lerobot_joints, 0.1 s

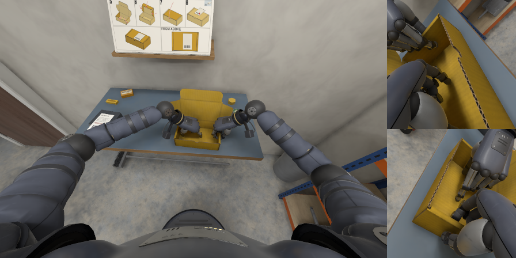R joints 38 38 -42 99 76 -74 -41, 497 -129 888, 1 -1 -100, 18 98 -1, 0, tips 16 40 124, 17 60 122, 6 47 62, -10 43 56, -22 42 51. L joints 58 28 -74 88 81 -55 -48, 523 8 867, 17 -2 -99, 8 100 0, 54, tips 15 0 124, 15 -94 126, 6 -44 73, -10 -40 65, -22 -39 59. Torso joints 728. Base. Head 0 52. Camera 124 0 1432, 62 0 -79, 0 -100 0
{"right_j1.pos": 38.2, "right_j2.pos": 37.7, "right_j3.pos": -42.5, "right_j4.pos": 98.9, "right_j5.pos": 75.6, "right_j6.pos": -74.4, "right_j7.pos": -40.5, "right_grip.pos": 0, "right_thumb_x.pos": 15.8, "right_thumb_y.pos": 40.3, "right_thumb_z.pos": 123.7, "right_index_x.pos": 17.2, "right_index_y.pos": 60.0, "right_index_z.pos": 122.4, "right_middle_x.pos": 6.0, "right_middle_y.pos": 46.6, "right_middle_z.pos": 62.4, "right_ring_x.pos": -9.9, "right_ring_y.pos": 42.9, "right_ring_z.pos": 55.9, "right_little_x.pos": -22.3, "right_little_y.pos": 42.1, "right_little_z.pos": 51.2, "left_j1.pos": 58.2, "left_j2.pos": 27.9, "left_j3.pos": -73.7, "left_j4.pos": 88.2, "left_j5.pos": 81.5, "left_j6.pos": -55.4, "left_j7.pos": -47.9, "left_grip.pos": 56, "left_thumb_x.pos": 15.1, "left_thumb_y.pos": 0.0, "left_thumb_z.pos": 124.3, "left_index_x.pos": 15.0, "left_index_y.pos": -93.6, "left_index_z.pos": 125.9, "left_middle_x.pos": 6.4, "left_middle_y.pos": -43.7, "left_middle_z.pos": 73.4, "left_ring_x.pos": -9.5, "left_ring_y.pos": -40.0, "left_ring_z.pos": 65.2, "left_little_x.pos": -21.6, "left_little_y.pos": -39.5, "left_little_z.pos": 58.5, "t1.pos": 727.5, "forward.pos": 0.0, "left.pos": 0.0, "turn_left.pos": 0.0, "pan.pos": 0.0, "tilt.pos": 51.9}

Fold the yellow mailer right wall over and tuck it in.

{"right_j1.pos": 41.5, "right_j2.pos": 34.7, "right_j3.pos": -42.7, "right_j4.pos": 90.5, "right_j5.pos": 76.8, "right_j6.pos": -75.1, "right_j7.pos": -45.0, "right_grip.pos": 0, "right_thumb_x.pos": 17.6, "right_thumb_y.pos": 59.2, "right_thumb_z.pos": 116.3, "right_index_x.pos": 17.9, "right_index_y.pos": 53.7, "right_index_z.pos": 120.3, "right_middle_x.pos": 6.1, "right_middle_y.pos": 44.5, "right_middle_z.pos": 62.5, "right_ring_x.pos": -10.0, "right_ring_y.pos": 43.0, "right_ring_z.pos": 55.7, "right_little_x.pos": -22.0, "right_little_y.pos": 42.1, "right_little_z.pos": 51.3, "left_j1.pos": 59.4, "left_j2.pos": 23.9, "left_j3.pos": -72.4, "left_j4.pos": 79.2, "left_j5.pos": 84.7, "left_j6.pos": -56.5, "left_j7.pos": -54.0, "left_grip.pos": 53, "left_thumb_x.pos": 15.1, "left_thumb_y.pos": -2.0, "left_thumb_z.pos": 125.3, "left_index_x.pos": 15.0, "left_index_y.pos": -91.6, "left_index_z.pos": 125.9, "left_middle_x.pos": 6.4, "left_middle_y.pos": -43.7, "left_middle_z.pos": 72.4, "left_ring_x.pos": -9.5, "left_ring_y.pos": -40.0, "left_ring_z.pos": 64.2, "left_little_x.pos": -21.1, "left_little_y.pos": -39.6, "left_little_z.pos": 57.7, "t1.pos": 727.5, "forward.pos": 0.0, "left.pos": 0.0, "turn_left.pos": 0.0, "pan.pos": 0.1, "tilt.pos": 51.9}
